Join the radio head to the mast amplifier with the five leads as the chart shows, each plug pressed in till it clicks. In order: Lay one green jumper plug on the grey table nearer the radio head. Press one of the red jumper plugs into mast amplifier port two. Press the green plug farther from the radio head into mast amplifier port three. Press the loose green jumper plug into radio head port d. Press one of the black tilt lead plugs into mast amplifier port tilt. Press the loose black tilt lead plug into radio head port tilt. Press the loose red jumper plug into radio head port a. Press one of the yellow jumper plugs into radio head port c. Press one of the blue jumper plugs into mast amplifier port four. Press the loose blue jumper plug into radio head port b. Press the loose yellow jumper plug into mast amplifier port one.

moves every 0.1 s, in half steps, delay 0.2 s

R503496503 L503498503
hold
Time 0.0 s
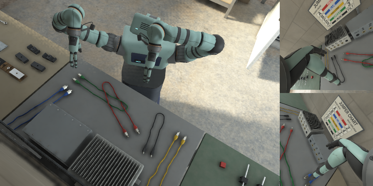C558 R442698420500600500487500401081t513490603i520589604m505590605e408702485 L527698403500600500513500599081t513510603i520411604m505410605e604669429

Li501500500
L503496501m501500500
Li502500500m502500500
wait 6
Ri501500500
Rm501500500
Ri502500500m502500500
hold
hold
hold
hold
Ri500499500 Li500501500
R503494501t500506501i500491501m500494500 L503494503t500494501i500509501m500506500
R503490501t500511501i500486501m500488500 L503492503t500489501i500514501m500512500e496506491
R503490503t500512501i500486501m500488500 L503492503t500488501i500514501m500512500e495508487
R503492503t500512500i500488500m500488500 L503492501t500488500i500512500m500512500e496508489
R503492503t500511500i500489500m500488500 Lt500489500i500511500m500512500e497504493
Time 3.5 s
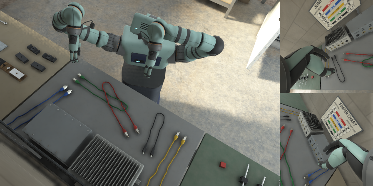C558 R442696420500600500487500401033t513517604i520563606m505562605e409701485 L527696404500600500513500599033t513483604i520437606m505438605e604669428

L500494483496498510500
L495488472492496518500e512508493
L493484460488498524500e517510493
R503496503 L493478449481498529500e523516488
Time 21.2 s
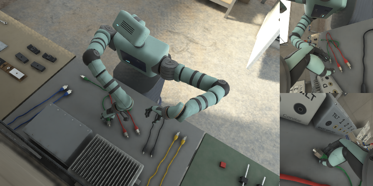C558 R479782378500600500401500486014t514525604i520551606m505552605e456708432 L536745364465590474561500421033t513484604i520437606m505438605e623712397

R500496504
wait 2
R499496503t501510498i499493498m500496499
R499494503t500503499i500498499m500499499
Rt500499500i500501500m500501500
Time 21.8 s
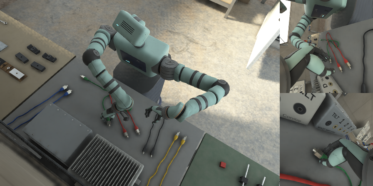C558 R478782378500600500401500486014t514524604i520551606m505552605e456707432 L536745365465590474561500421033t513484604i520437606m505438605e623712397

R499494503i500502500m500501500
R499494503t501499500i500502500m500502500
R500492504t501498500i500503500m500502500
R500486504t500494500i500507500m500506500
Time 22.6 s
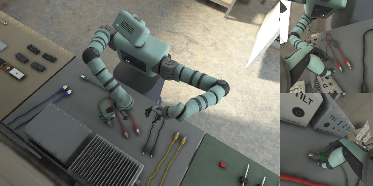C558 R478778378500600500401500486033t513516604i520562606m505562605e456706432 L537745365465590474561500421033t513484604i520437606m505438605e623712397

R500452504
R500464504
R499476503
Rm501500500
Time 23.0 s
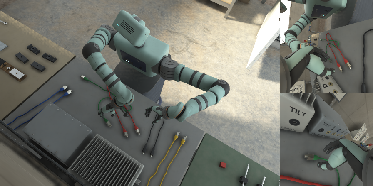C558 R478768378500600500401500486038t513514604i520564606m505565605e456699435 L537745365465590474561500420033t513484604i520437606m505438605e623712397

R501494502
hold
hold
hold
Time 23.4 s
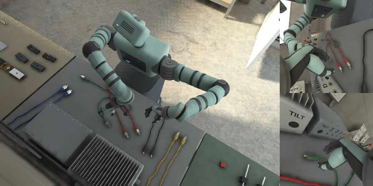C558 R479766378500600500401500486038t513514604i520564606m506565605e457698436 L536745364465590474561500421033t513484604i520437606m505438605e623712397

hold
hold
hold
hold
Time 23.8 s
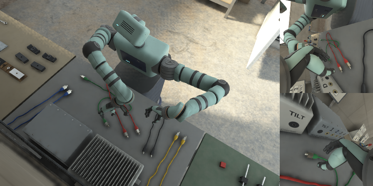C558 R479766378500600500401500486038t513514604i520564606m506565605e457698436 L536745365465590474561500421033t513484604i520437606m505438605e623712397

hold
hold
hold
hold
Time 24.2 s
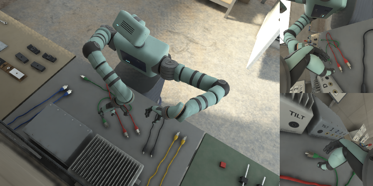C558 R479766378500600500401500486038t513514604i520564606m506565605e457698436 L537745365465590474561500421033t513484604i520437606m505438605e623712397

hold
hold
hold
hold
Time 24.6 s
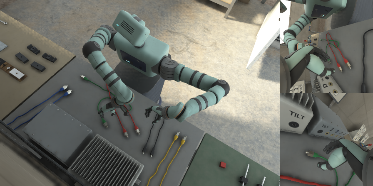C558 R479766378500600500401500486038t513514604i520564606m506565605e457698436 L537745365465590474561500421033t513484604i520437606m505438605e623712397

hold
hold
hold
hold
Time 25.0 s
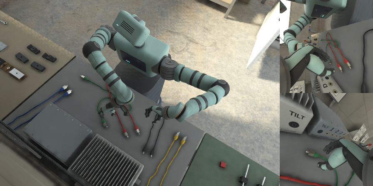C558 R479766378500600500401500486038t513514604i520564606m506565605e457698436 L537745365465590474561500421033t513484604i520437606m505438605e623712397

hold
hold
hold
hold
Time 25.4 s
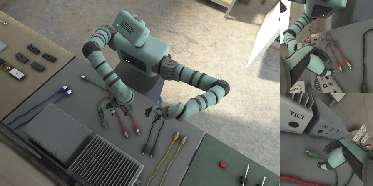C558 R479766378500600500401500486038t513514604i520564606m506565605e457698436 L537745365465590474561500421033t513484604i520437606m505438605e623712397

hold
hold
hold
hold
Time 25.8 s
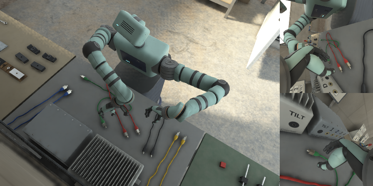C558 R479766378500600500401500486038t513514604i520564606m506565605e457698436 L537745365465590474561500421033t513484604i520437606m505438605e623712397

hold
hold
hold
hold
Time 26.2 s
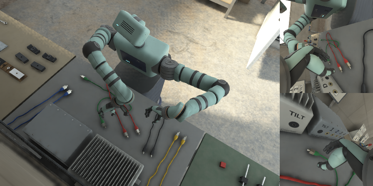C558 R479766378500600500401500486038t513514604i520564606m506565605e457698436 L537745365465590474561500421033t513484604i520437606m505438605e623712397

hold
R501494502498508494500t500501500i500498499m500499500
R504490500494518490500t500506499i500495499m500497499
R507486497491528484500t500502500i500499500m500498500
R509482496488536481500t500506500i500497500m500497500
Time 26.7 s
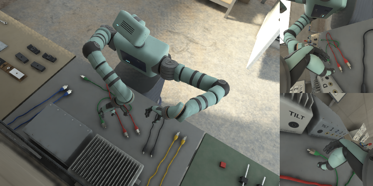C558 R479766378503600499400503491037t513514604i520563605m506564605e456698436 L537745365465590474561500421033t513484604i520437606m505438605e623712397

R511482496487540479500t500499500i500501500m500500501
R511484496487542479500t500499500
R512484497487542479500m500501500
R512486497488542481500
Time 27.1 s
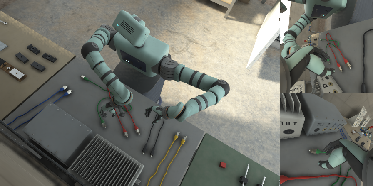C558 R481763376514599490402515514030t513518604i520561605m506562605e455699435 L536745365465590474561500421033t513484604i520437606m505438605e623712397

R512488497491542482500
R512490497491542482500e491526488
R513492495493542481500e492526490
R511496496495540483500
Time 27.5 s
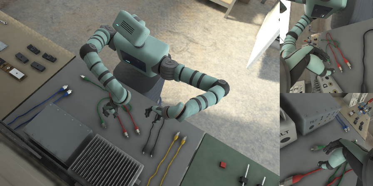C558 R484760374522594475415531542033t513516604i520562605m506563605e453702435 L536745365465590474561500421033t513484604i520437606m505438605e623712397

R512496497496538484500
R512494497496538484500
R512496497499538486500
R512498497499538486500
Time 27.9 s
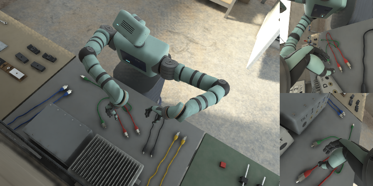C558 R488759372525589463440544566034t513516604i520562605m506563605e451707433 L537745365465590474561500421033t513484604i520437606m505438605e623712397

R512498497500536485500
R511496496500534485500
R512498497501534487500
R512498497503536486500
